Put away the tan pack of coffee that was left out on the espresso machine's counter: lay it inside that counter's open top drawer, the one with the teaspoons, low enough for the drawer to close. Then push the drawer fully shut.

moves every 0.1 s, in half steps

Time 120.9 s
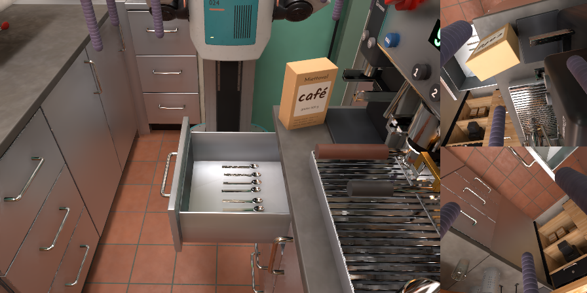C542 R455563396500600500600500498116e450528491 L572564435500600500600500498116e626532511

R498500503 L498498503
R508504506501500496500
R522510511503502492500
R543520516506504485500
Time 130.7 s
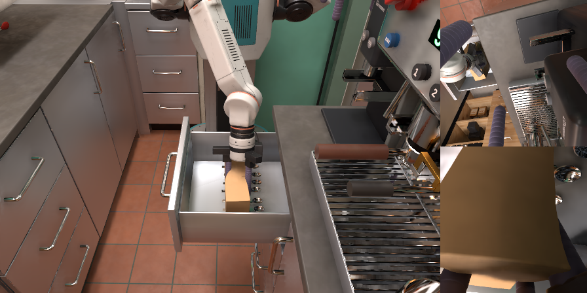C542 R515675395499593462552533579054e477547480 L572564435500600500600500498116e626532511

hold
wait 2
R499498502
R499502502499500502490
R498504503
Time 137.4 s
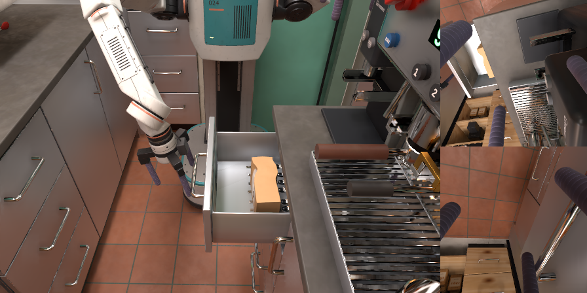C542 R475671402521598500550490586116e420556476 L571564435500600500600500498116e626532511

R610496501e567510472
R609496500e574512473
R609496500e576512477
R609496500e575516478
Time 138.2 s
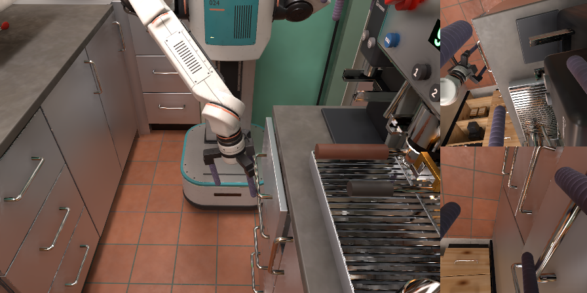C542 R517671401520598500550490586116e449560469 L572564435500600500600500498116e626532511

R536496502
R523496502
R516496502
R512496501
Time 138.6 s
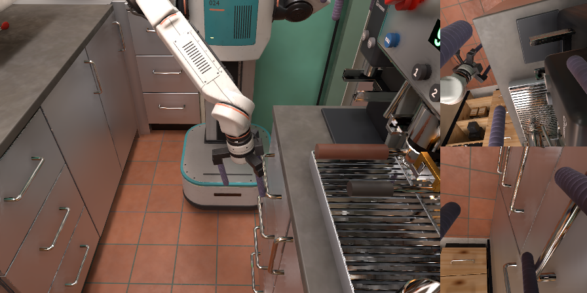C542 R522671401521598499550490586116e453561469 L571564435500600500600500498116e626532511

R512496501
R510496503
R512496501
R512496501
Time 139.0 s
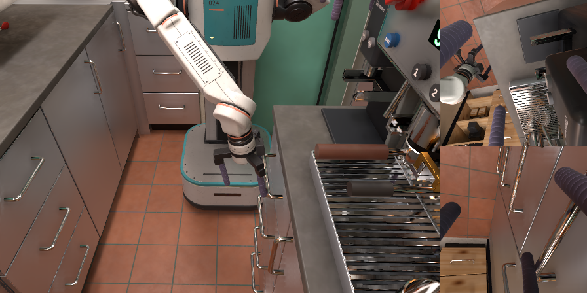C542 R522671401521598500550490586116e454561468 L571564435500600500600500498116e626532511

hold
hold
R503494502 L500498503
R492490501
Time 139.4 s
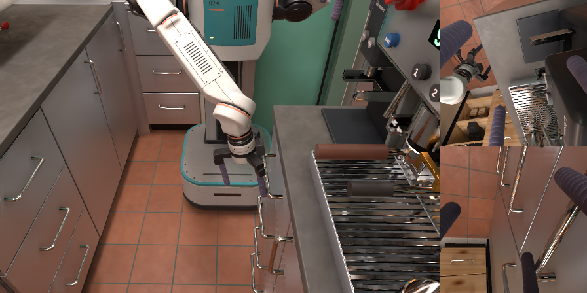C542 R522671401521598500550490586116e454561468 L571564435500600500600500498116e626532511

R470484503
R448480504
R435482504 L495498504
R436482503 L494498501
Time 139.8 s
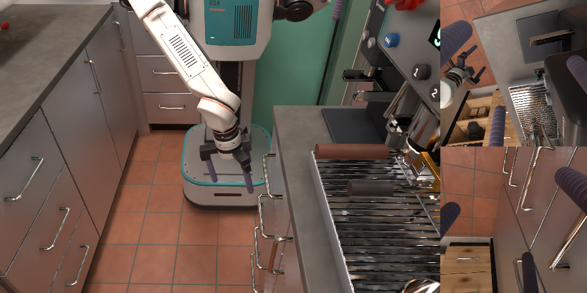C542 R512667401521598499551490586116e447557470 L572564436500600500600500498116e626532511

R453486503
R476492502502500501500 L500498503
R490496503
R496498502
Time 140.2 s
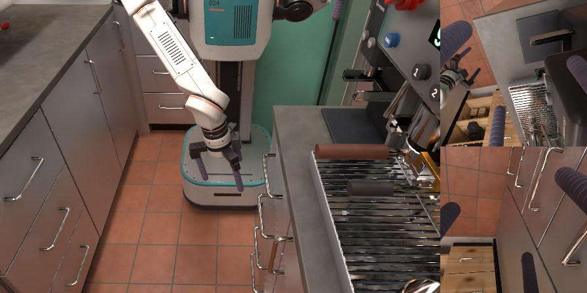C542 R507666401521598500551489585116e442555471 L572564435500600500600500498116e626532511

hold
hold
hold
hold
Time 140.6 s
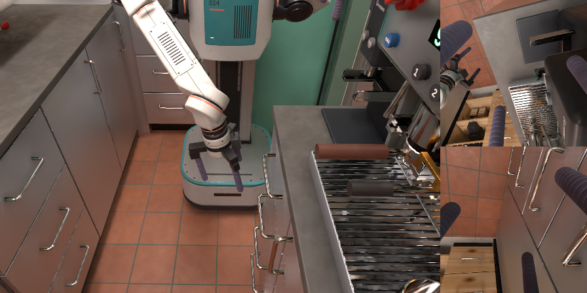C542 R506666401521598500551489585116e442556471 L572564435500600500600500498116e626532511

hold
hold
hold
hold
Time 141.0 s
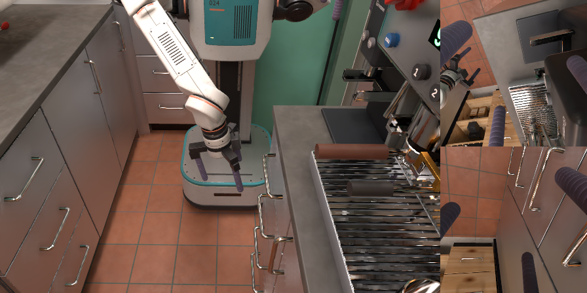C542 R506666401521598500551489585116e442556471 L572564435500600500600500498116e626532511

hold
hold
hold
hold
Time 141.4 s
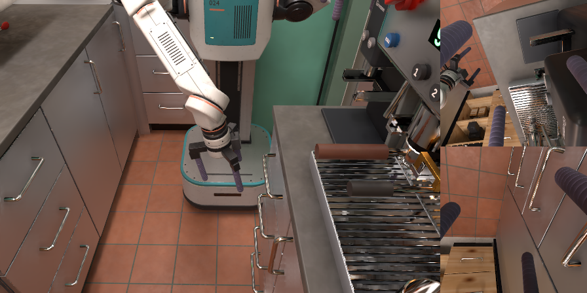C542 R506666401521598500551489585116e442556471 L572564435500600500600500498116e626532511

done
